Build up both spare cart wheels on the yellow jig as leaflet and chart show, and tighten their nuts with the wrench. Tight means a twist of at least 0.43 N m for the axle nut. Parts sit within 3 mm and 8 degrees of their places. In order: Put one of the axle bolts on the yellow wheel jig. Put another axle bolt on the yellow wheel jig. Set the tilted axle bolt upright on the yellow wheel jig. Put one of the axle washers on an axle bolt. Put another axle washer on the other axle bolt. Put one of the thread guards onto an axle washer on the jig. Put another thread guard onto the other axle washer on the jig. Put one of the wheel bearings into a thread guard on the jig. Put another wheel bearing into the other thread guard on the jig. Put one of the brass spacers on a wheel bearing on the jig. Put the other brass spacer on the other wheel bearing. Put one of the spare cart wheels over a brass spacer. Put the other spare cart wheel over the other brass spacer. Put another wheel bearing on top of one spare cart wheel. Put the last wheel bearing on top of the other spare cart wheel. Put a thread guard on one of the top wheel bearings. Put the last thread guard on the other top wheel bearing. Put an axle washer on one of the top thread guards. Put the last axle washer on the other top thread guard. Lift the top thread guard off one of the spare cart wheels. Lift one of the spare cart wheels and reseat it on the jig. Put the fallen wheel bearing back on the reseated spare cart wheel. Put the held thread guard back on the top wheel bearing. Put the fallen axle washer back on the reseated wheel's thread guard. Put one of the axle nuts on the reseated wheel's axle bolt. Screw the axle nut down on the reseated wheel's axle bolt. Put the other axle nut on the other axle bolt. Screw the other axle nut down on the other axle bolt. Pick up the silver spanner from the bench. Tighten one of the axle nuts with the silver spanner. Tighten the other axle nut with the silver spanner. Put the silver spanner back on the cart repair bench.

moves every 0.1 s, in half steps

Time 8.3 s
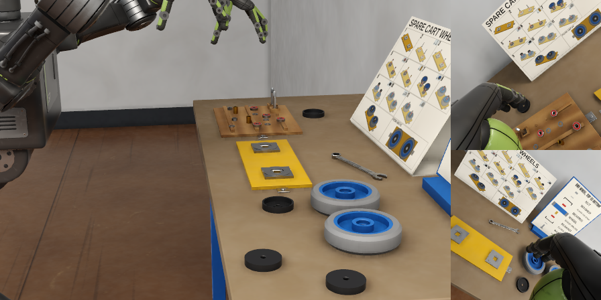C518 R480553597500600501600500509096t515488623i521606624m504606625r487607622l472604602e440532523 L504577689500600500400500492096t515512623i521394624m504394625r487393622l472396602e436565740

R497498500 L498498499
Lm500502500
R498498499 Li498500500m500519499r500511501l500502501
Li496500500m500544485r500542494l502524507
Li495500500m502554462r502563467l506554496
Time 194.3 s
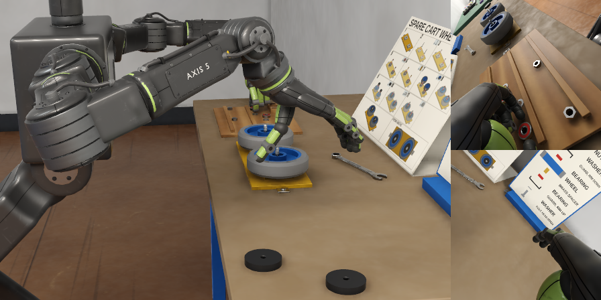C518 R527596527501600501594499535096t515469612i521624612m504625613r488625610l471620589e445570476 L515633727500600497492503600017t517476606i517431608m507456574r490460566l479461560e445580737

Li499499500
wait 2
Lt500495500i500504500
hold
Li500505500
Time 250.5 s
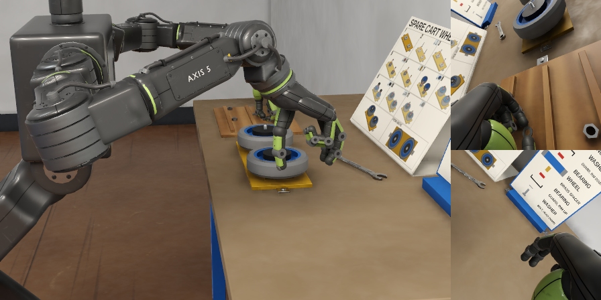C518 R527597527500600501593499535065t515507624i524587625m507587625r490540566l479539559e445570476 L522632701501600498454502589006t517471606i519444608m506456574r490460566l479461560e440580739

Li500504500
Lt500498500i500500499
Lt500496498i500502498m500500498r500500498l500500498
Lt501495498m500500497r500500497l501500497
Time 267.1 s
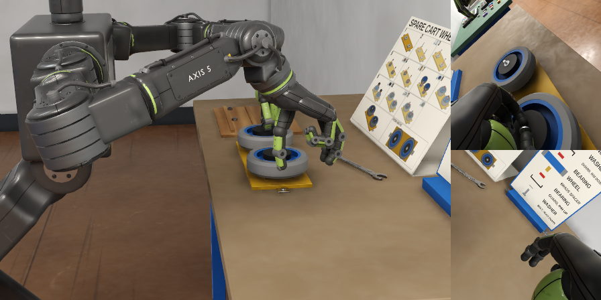C518 R528597527500600501593499536065t515507624i524587625m507587625r490540566l479539559e445570476 L518621641500600498491502600000t518465606i519445607m506456568r490458560l479460555e470579723

Lt500499500
Li500501500
Lt500501500i500499500
Lt500504500i500496500
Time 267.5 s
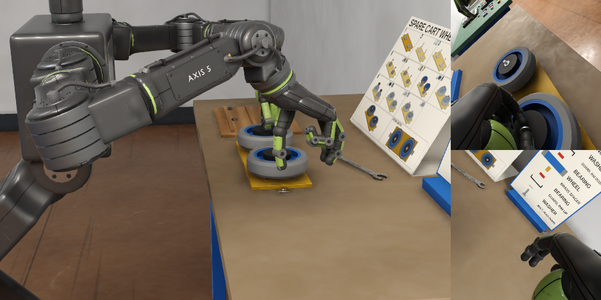C518 R528597527500600501593499536065t515507624i524587625m507587625r490540566l479539559e445570476 L518621641500600498491502600000t518465606i519445607m506456568r490458561l479460555e470579723

Lt500506501i499494500
Lt500506501i499491500m500500502r500500502l500500502
Lt500505501i499492500m500501503
Lt500503500i499494500m500500505
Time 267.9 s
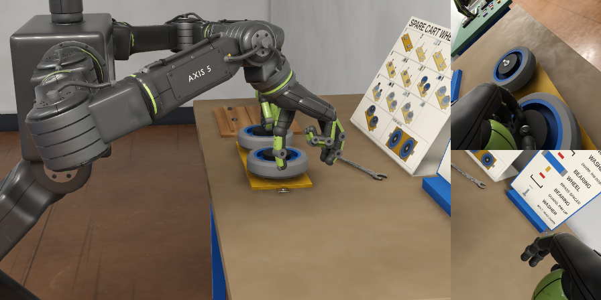C518 R528597527500600501593499536065t515507624i524587625m507587625r490540566l479539559e445570476 L518621641500600498491502600011t517472606i518435607m506457570r490459562l479460556e470579723

Lt500502500i499496501r500500502l500500502
Lt500497499i500501500r500501503l500501503
Lt501490497i502509497m500500499r500501501l500500501
Lt502483493i503516493m500500497r500500497l500500498
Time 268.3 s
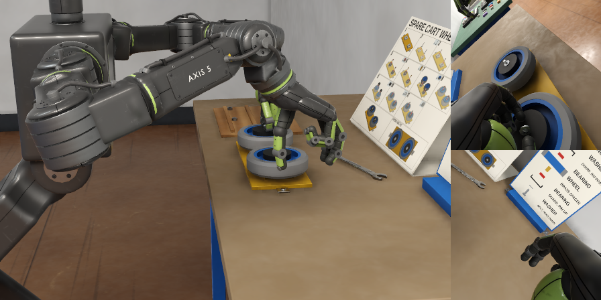C518 R528597527500600501593499536065t515507624i524587625m507587625r490540566l479539559e445570476 L518621641500600498491502600008t518469605i518436606m506457573r490459565l478461559e470579723

Lt502482492i503517492m500500497r500500497l501499497
Lt499507502i498494504m500500502r500500502l500500501
Lt499510503i498492504m500500502r500501503l500500502
Lt499512505i498490504m500500502
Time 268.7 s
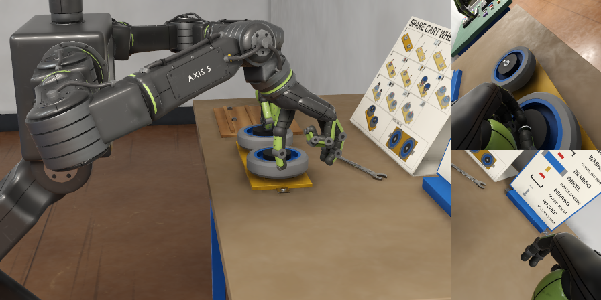C518 R528597527500600501593499536065t515507624i524587625m507587625r490540566l479539559e445570476 L518621641500600498491502600005t518467604i518438607m506457573r490460564l478460558e470579723

Lt500505502i500496501m500500502r500500502l500500501
Lt500500501
hold
Li499501500
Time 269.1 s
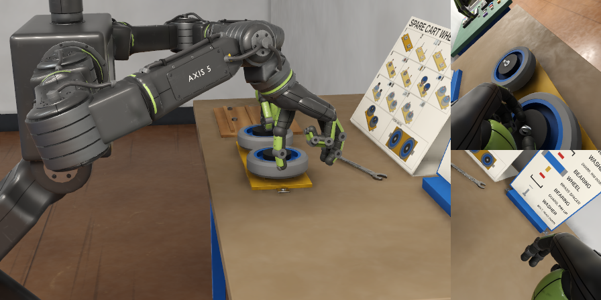C518 R528597527500600501593499536065t515507624i524587625m507587625r490540566l479539559e445570476 L518621641500600498491502600011t517471606i518434608m506457575r490460566l478460559e470579723

hold
hold
hold
L499486502t500502500i499498500
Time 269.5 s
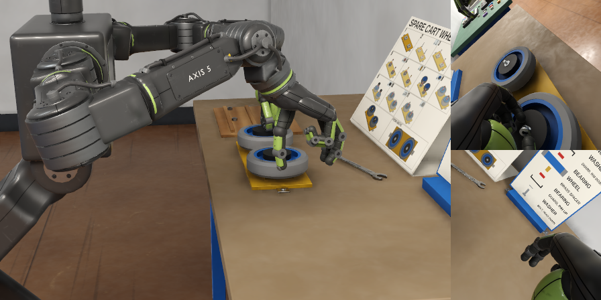C518 R528597527500600501593499536065t515507624i524587625m507587625r490540566l479539559e445570476 L518621641500600498491502600010t517471606i517435608m507457575r490460566l478460559e470579723

L499472502
L497472500500494500500i500498500
L496482502500486500500
L498490503501480498500
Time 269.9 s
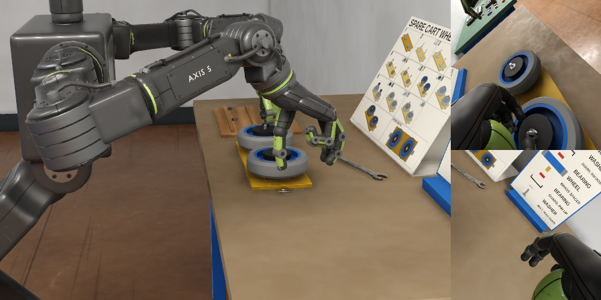C518 R528597527500600501593499536065t515507624i524587625m507587625r490540566l479539559e445570476 L518616641500600498486502599013t517473606i517433608m507457575r490460566l478460559e470577724

L498494503500478500500
L498496503500478500500
L498498503498478499500
L498498503498478499500
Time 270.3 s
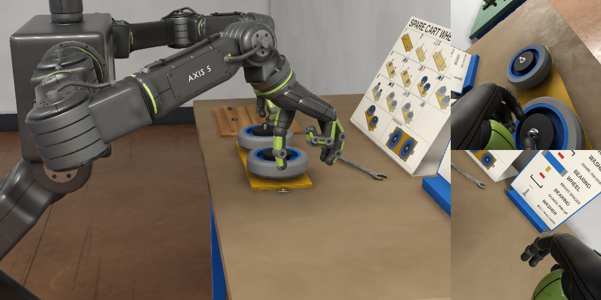C518 R528597527500600501593499536065t515507624i524587625m507587625r490540566l479539559e445570476 L518615642500600498470502595013t517473606i517433608m506457575r490460566l478460559e467576726

L499498502500478500500
L499496502500478500500
L498496503500478500500
L498496503500478500500
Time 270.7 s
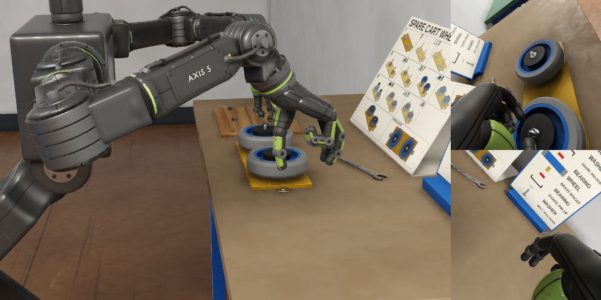C518 R528597527500600501593499536065t515507624i524587625m507587625r490540566l479539559e445570476 L518615642500600498454502589013t517473606i517433608m507457575r490460566l478460559e465575727

L498496503501478498500e492490507
L498496503501478498500
L499496502500478500500
L499498502500478500500
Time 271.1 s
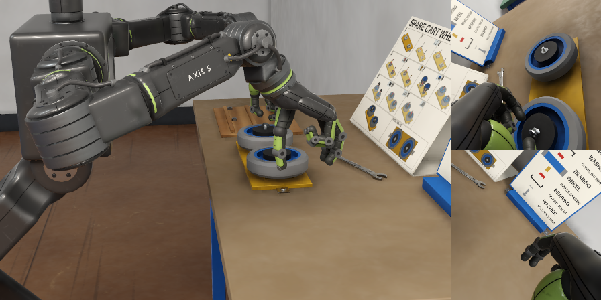C518 R528597527500600501593499536065t515507624i524587625m507587625r490540566l479539559e445570476 L518615642501600498440502580013t517473606i517433608m506457575r490460566l478460559e465574728

L498498503500478500500
L498498503500478500500
L498496503500478500500
L496496502500478500500
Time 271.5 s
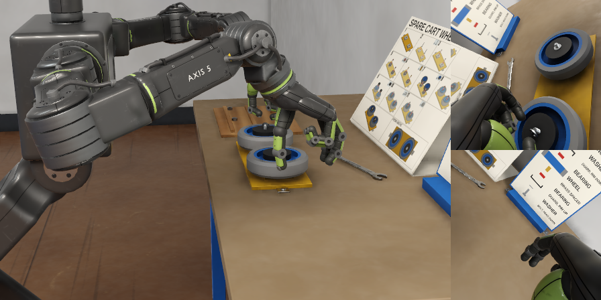C518 R528597527500600501593499536065t515507624i524587625m507587625r490540566l479539559e445570476 L518615642501600499427502569013t517473606i517433608m507457575r490460566l478460559e464573728

L498496503500478500500
L499498502500478500500
L499498502500478500500e505492496
L496498502500478500500
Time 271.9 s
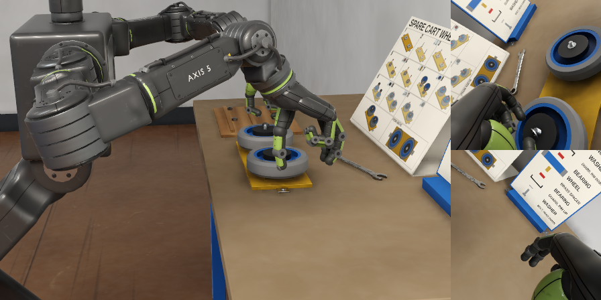C518 R528597527500600501593499536065t515507624i524587625m507587625r490540566l479539559e445570476 L518614643501600499417502555013t517473606i517433608m506457575r490460566l478460559e465572727

L498496503501478498500
L498496503501478498500
L499496502500478500500
L499496502500478500500
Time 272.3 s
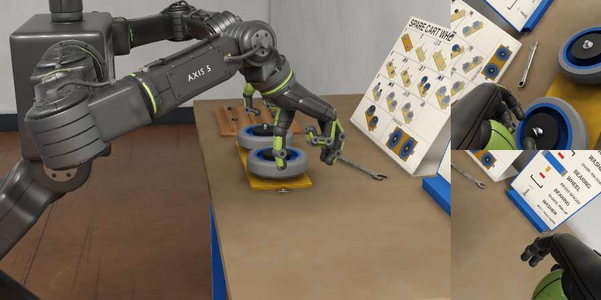C518 R528597527500600501593499536065t515507624i524587625m507587625r490540566l479539559e445570476 L518614643502600499408502540013t517473606i517433608m506457575r490460566l478460559e467571726

L498498503500478500500
L498498503500478500500
L498498503500478500500
L498496503500480500500
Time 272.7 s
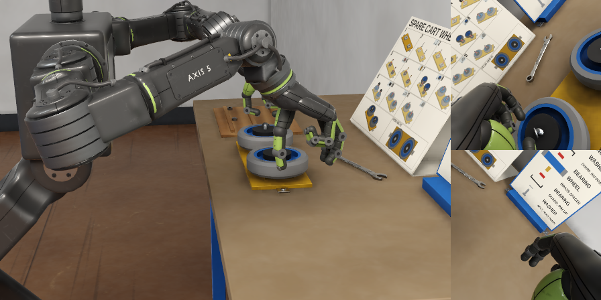C518 R528597527500600501593499536065t515507624i524587625m507587625r490540566l479539559e445570476 L518614643502600499403502524013t517473606i517433608m506457575r490460566l478460559e470571724

L499496502500482500500
hold
hold
hold
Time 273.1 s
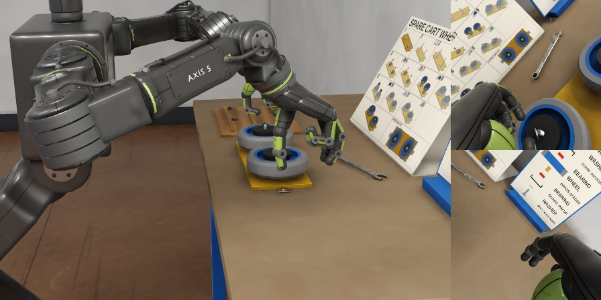C518 R528597527500600501593499536065t515507624i524587625m507587625r490540566l479539559e445570476 L518613643502600499401502516013t517473606i517433608m506457575r490460566l478460559e471571722

Re502510501 L497516500
L498530499
L497530500
L499518502
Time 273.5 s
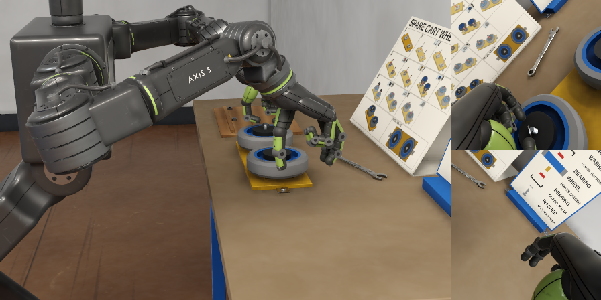C518 R528597527500600501593499536065t515507624i524587625m507587625r490540566l479539559e445571476 L518618643502600499401502516013t517473606i517433608m506457575r490460566l478460559e471574722

L497510500
L497502500
hold
hold
Lt500495500i500505500
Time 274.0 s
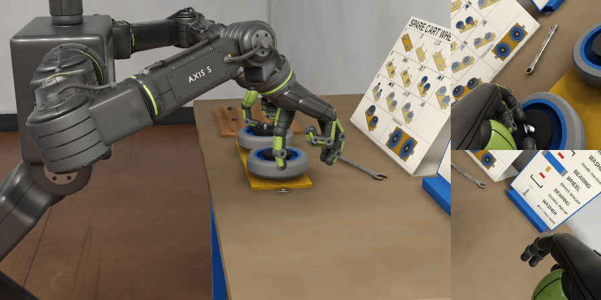C518 R528597527500600501593499536065t515507624i524587625m507587625r490540566l479539559e445571476 L518620643502600499401502516013t517473606i517433608m507457575r490460566l478460559e471575722

hold
Li500505500
Li500505500
Lt500499500i501505500
